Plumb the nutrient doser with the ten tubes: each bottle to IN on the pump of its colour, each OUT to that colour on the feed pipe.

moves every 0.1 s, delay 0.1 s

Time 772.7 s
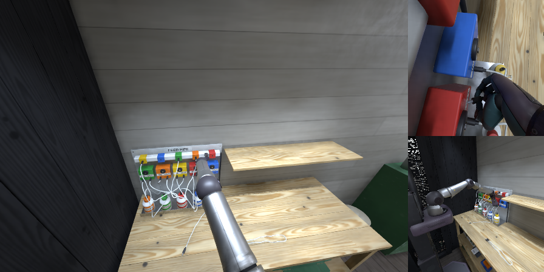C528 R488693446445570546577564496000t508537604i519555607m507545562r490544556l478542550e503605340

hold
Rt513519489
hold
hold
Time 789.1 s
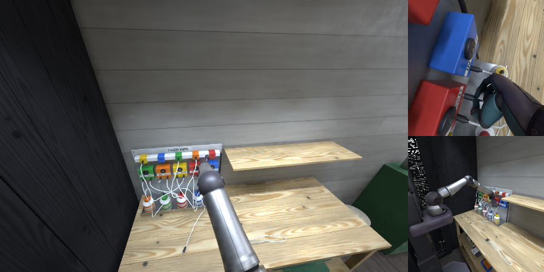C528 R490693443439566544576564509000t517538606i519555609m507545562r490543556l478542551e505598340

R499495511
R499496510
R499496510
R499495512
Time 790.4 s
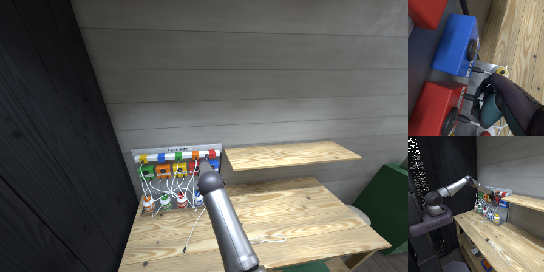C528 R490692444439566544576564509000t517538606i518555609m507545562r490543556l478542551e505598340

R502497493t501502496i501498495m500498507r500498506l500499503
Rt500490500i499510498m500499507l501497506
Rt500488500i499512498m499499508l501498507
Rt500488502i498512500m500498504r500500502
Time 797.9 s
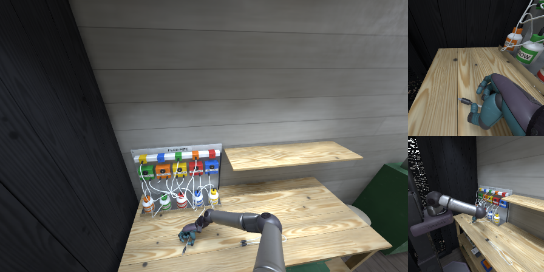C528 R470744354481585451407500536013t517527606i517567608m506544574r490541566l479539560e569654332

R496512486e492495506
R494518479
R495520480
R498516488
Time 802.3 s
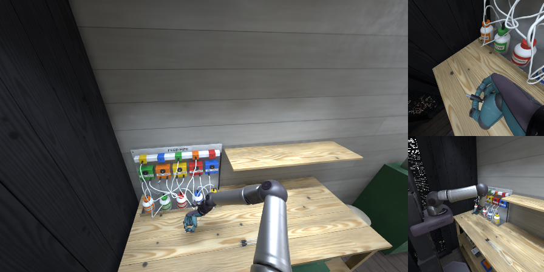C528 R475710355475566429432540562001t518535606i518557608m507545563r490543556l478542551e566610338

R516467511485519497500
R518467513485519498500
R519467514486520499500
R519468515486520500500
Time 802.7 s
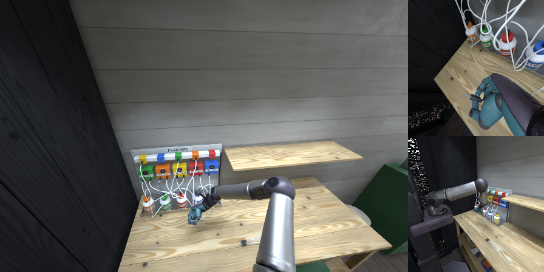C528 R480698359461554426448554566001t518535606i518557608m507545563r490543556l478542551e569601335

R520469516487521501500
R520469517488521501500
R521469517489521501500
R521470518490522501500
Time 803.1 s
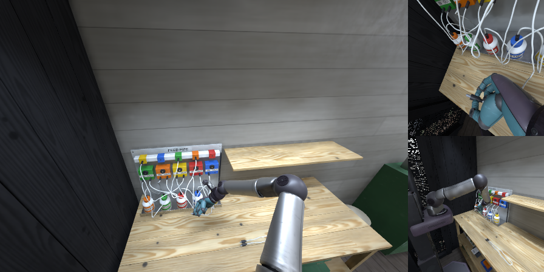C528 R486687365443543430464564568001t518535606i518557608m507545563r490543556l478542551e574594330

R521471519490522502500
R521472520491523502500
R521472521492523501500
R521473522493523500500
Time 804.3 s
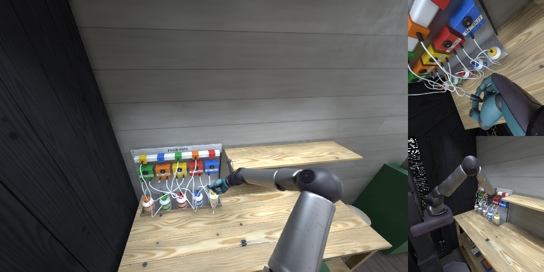C528 R504661391406531486517580557001t518535606i518557608m507545563r490543556l478542551e577572314

R513482530496524495500
R511484531495523494500
R510486532495523494500
R509487533495523493500
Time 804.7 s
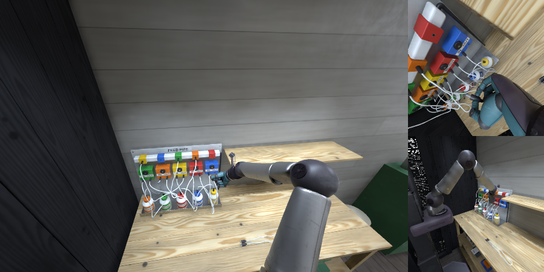C528 R508656402407536510536582545001t518535606i518557608m507545563r490543556l478542551e567564313

R508488534494523492500
R506489534494522492500
R505490536493522492500
R503492540494520492500
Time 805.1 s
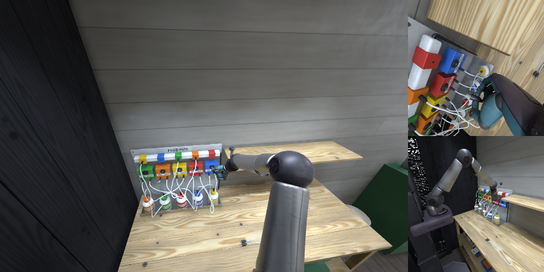C528 R512652415416545530553580528001t518535606i518557608m507545563r490543556l478542551e552559315

R502494545494518493500
R500498553496512495500
R499502557
R499503543
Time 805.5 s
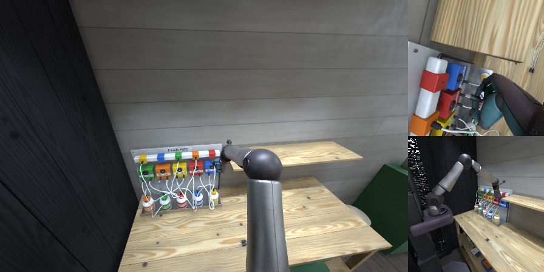C528 R513651430427554543563577510001t518535606i518557608m507545563r490543556l478542551e538563323

R500502523
Rt502520488i505480485
hold
hold
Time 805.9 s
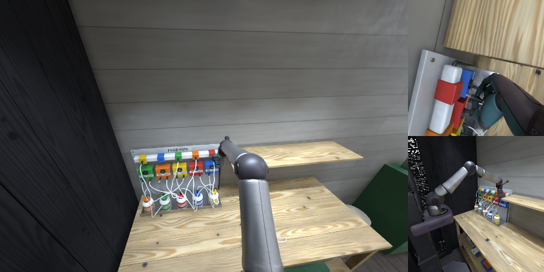C528 R513652441429555544564576508001t518535606i518557608m507545563r490543556l478542551e535572330

R500500499
hold
hold
hold
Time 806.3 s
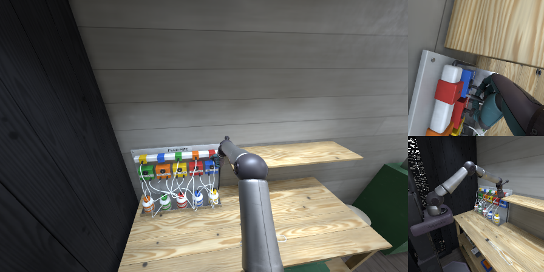C528 R513652441429555544564576509001t517535606i518557608m507545563r490543556l478542551e535572330

hold
hold
hold
R501499500
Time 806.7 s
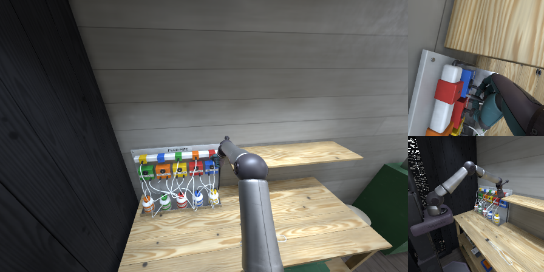C528 R513652441429554544564577509001t517535606i518557608m507545563r490543556l478542551e535572330

R500499504497499500500
R500500508494497499500
R499500511492495499500
R500500511492495499500
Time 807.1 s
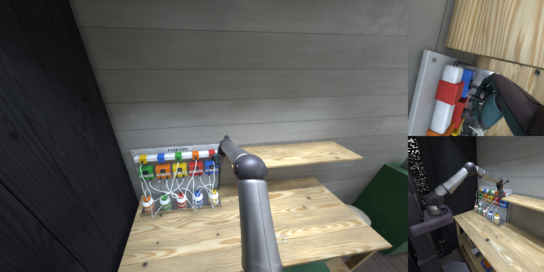C528 R512652443428556542564577507001t517535606i518557608m507545563r490543556l478542551e535575332

R500499509
R500499506497498500500
R499499504
R499499503
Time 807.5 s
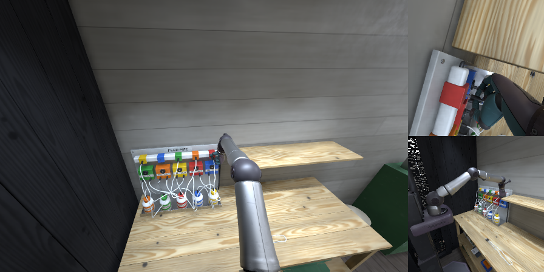C528 R512652446427559534564576504001t517535606i518557608m507545563r490543556l478542551e534583337

R500498503499501500500
R500498503498502500500
R500497504496504499500
R500497505496504499500
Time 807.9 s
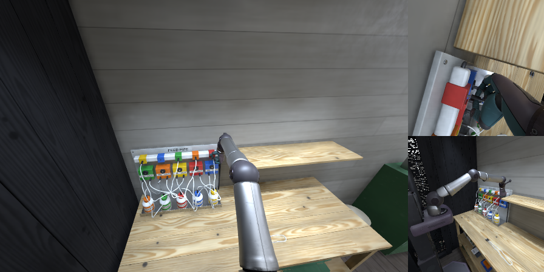C528 R512652447427560534564576503001t516535606i518557608m507545563r490543556l478542551e534586339

R500498505497503499500
R500498504498502500500
hold
hold
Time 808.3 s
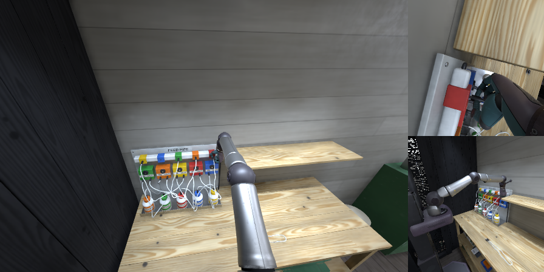C528 R512652449429562534565576497001t515535606i518557608m507545563r490543556l478542551e532591341

hold
hold
hold
R499498502500500500500
R499498503499501500500
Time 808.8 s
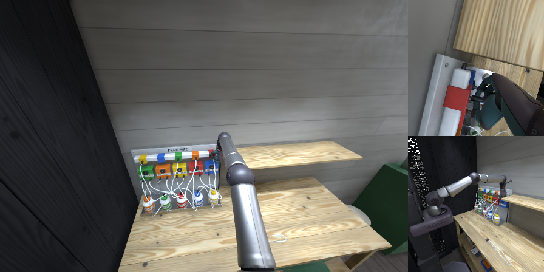C528 R512652449429562534565576496001t514535606i518557608m507545563r490543556l478542551e532593342

Rt507520488
R499498502500500500500
R500499500505496500500
R501500497509493501500t505515492i503484490
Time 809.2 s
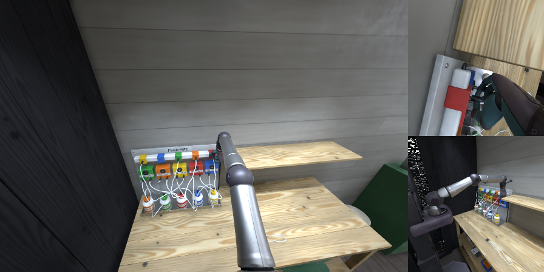C528 R512652449430563534565576495001t514535606i519557608m507545563r490543556l478542551e532594342

R502500496508493501500t501506497i501494497
Rt499499500i500501500
R501499498502498500500t498497500i499503500
Rt499497500i500503500
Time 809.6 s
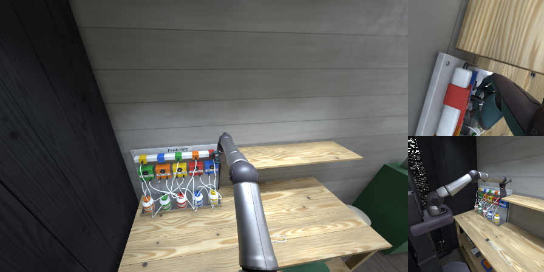C528 R512652448427559534564576505002t516534606i518558608m507545563r490543556l478542551e534587339

hold
R500499496t500499499i500501500
R501499490503501501500i500502500m500500501
R501499483505502502500t501501500m500499505r500500503l500499504
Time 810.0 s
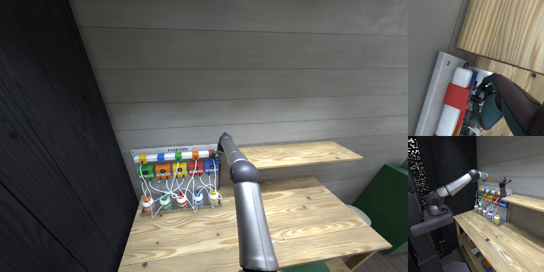C528 R512652448427559534564576506007t515531606i518560608m507545563r490543556l478542551e534585337

R501499484505502502500t502501501m500498507r500499503l500499503
Rm500498507r500498507l501498506
Rt502500500m500500506r500499503l500499503
Rt501500500m500501504
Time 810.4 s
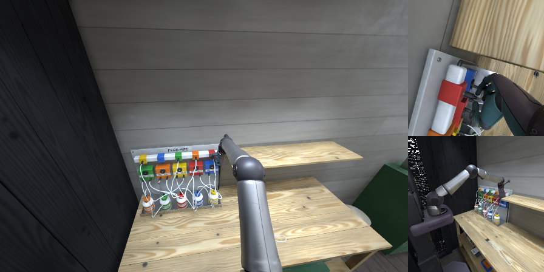C528 R512652444426556538563577508006t516532606i518562608m506543569r490541559l478540554e535578334

Rm500501503r500500502l500500502
hold
hold
Rr500500502l501500502
Rr500500502
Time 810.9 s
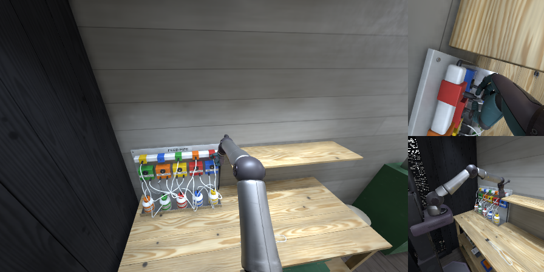C528 R512652444426556538563577508006t517532606i518562608m507544574r490541564l479539559e536578334

R501499498
Rr500499501
Rr500499501
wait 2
R501498499
R502498499
hold
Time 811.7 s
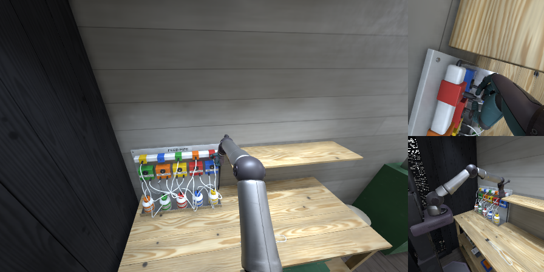C528 R512652444426556538563577508006t517532606i518562608m507544574r490540566l479539559e536577334

hold
R501499499t500505500i500495500
hold
Ri500495500
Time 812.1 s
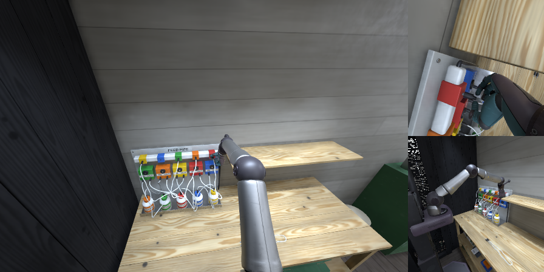C528 R513652444426556538563577508005t517532606i518561608m507544574r490540566l479539559e536577334

Ri500495500
Ri500495500
Rt500501500i500497500
Rt501501498i501496497
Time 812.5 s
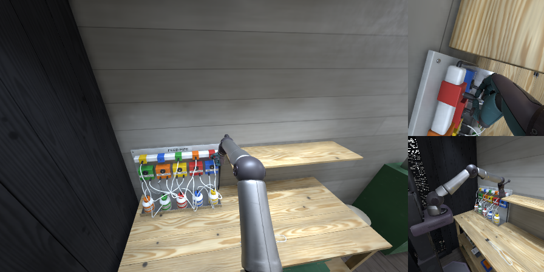C528 R513652444426556538563577508000t517536607i518556609m507544574r490540566l479539559e536578334

Rt501510494i502489493m500500498r500501498l500500498
Rt503516490i504483489m500500497r500500497
Rt502518489i503482488l501500497
Rm500500497r500500497
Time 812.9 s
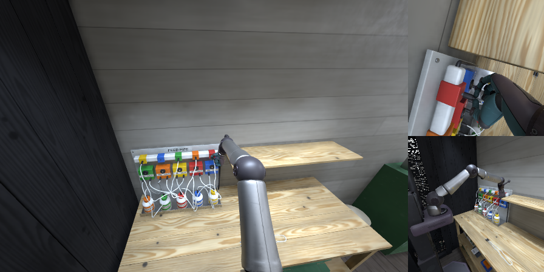C528 R513652444426556538563577508000t518537606i522554608m507544572r490540564l479540558e536578334

Rt503516491i503484489m500500497r500500497l501501498
Rt502511494i502488492m500500497l500500498
Rm500500497r500500497l500500498
Rt503513493i503486491m500500497l500500498
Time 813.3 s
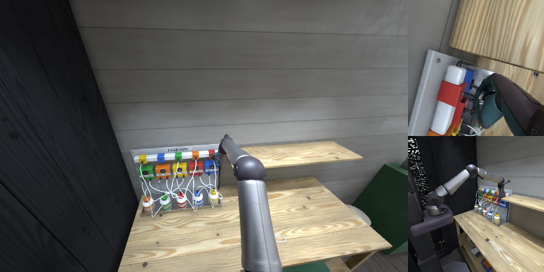C528 R513652444426556538563577508000t517537606i519553608m507544569r490540561l479540555e536578334

Rt502515491i502484489m500500497r500501497l500501498
Rt503517490i503483488m500500497l500501498
Rt503518489i504482487r500501498l500501498
R500498500t505525482i506477480m500501498
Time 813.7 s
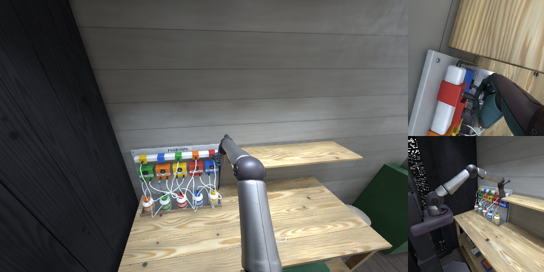C528 R513652444426556538563577508000t517537606i519553608m507544565r490541558l479541553e536578334

R500498502t505526481i506475479r499501499l500501499
R500498504t505526480i506475478
R501498507t505526480r499501499
R501497509r500501499
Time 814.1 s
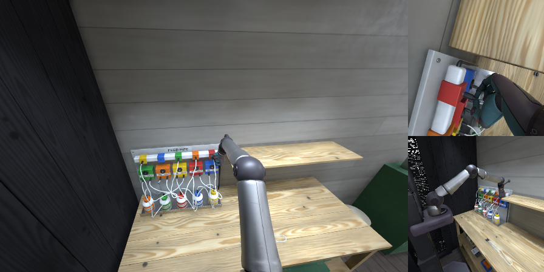C528 R513652444426556538563577508000t517538606i519553608m507545563r490542557l478542551e536578335

R501497512r500502499
R501497511t506526480
hold
hold
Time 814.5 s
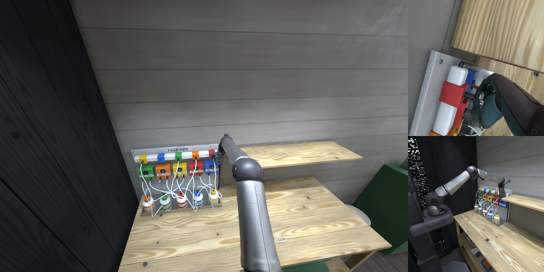C528 R513652446426556537563577507000t516539606i519554608m507545563r490543556l478542551e535581337

hold
hold
R501497501
R501498495t505524482i506475480
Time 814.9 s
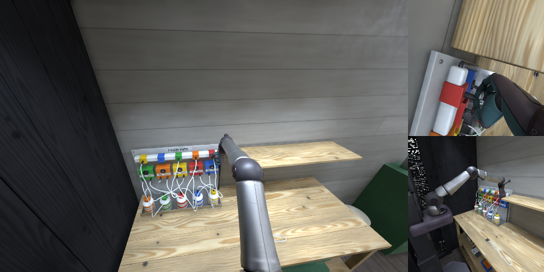C528 R513652447426556537563577507000t516539606i519554608m507545563r490543556l478542551e535581337

R502498494t504517488i504483486m500500502r500499502l501499501
Rt502503497i501499496m500499507r500499504l501498505
Rt501490501i499512499m500499506r500496507
Rt501488502i498514499m500499508r500498507
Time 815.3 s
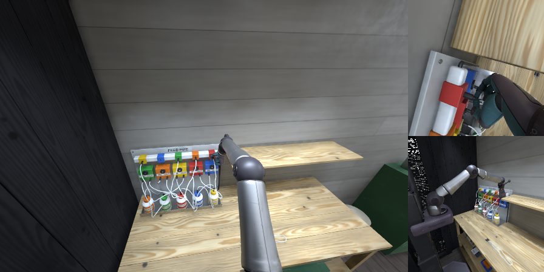C528 R513652444426556538563577508000t516538606i519554608m507544565r490542558l479541553e536578334

Rt500486503i498514501m499500506r500499505
Rt500494500i499505500r500501503l500500502
Rt500499499r500500502
R500499498i500498500
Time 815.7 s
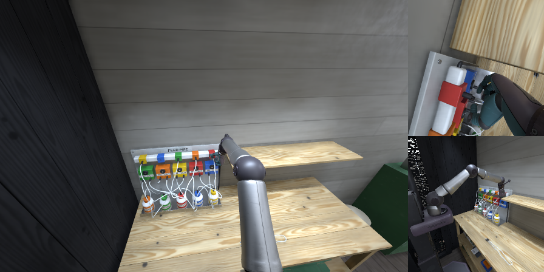C528 R513651444426556538563577508016t517525608i517569608m506543574r490540565l479540557e536578334

R504496496l500500501e506499499
R508493493t500501500l500500501
R515489485
R519486475
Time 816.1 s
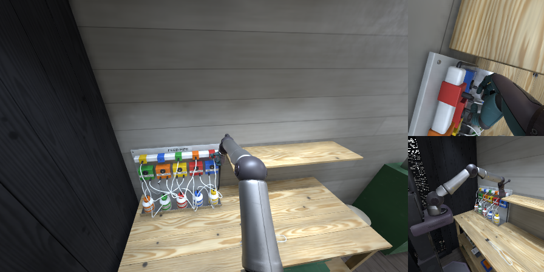C528 R514650443427556538563577508014t517527606i517567608m506544574r490540566l478540558e537577333

R522485462l500499501
R522486450
R517486443l501499501
R512485441
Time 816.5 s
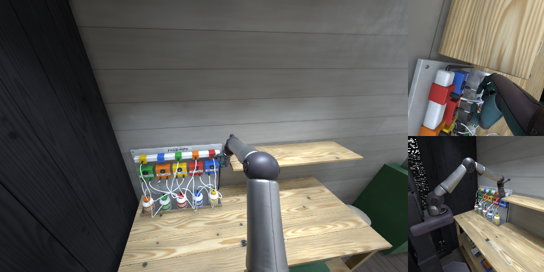C528 R521646433426556538563577508013t517527607i517567608m506544574r490540566l478539559e541566324

R509484441
R508484442
R508484442
R507484442
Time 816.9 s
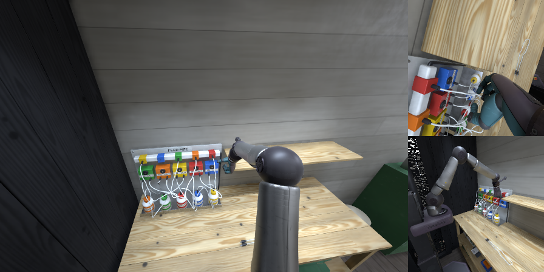C528 R524641414427556538563577508013t517527607i517567608m506544574r490540566l479539560e543552309

R507484442
R507484442
R508484442
R508485445
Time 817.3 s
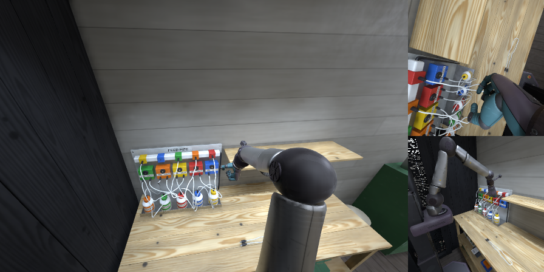C528 R526636395427556538563577508013t517527607i517567608m506544574r490540566l479539560e542543293

R505490460
hold
hold
hold
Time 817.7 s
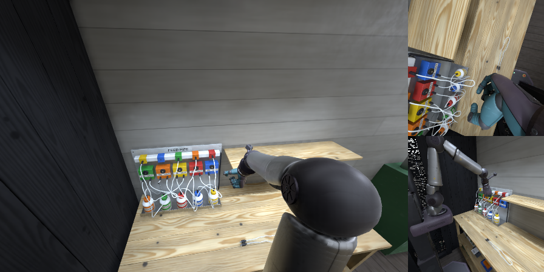C528 R528632381427556538563577508013t517527607i517567608m506544574r490540566l479539560e540538280

hold
hold
B500504500
B501516500
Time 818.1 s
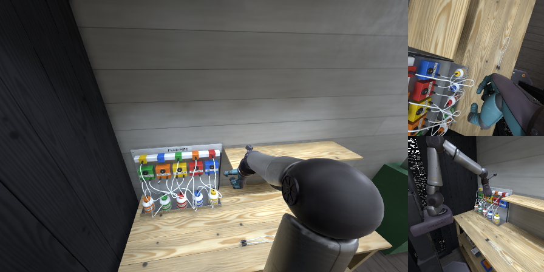C528 R528632380426556538563577508013t517527607i517567608m506544574r490540566l479539560e540538279

B502532500
B502545501
B502552501
B502553501
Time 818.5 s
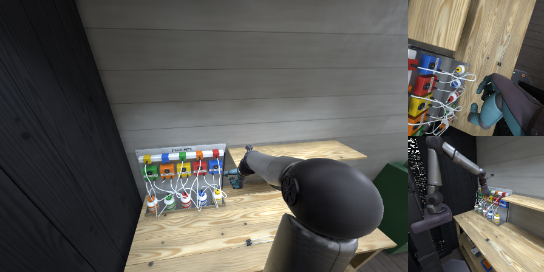C528 R527632380426556538563577508013t517527607i517567608m506544574r490540566l479539560e538538279

B502546500
B502534500
R505499499 B501518500
hold
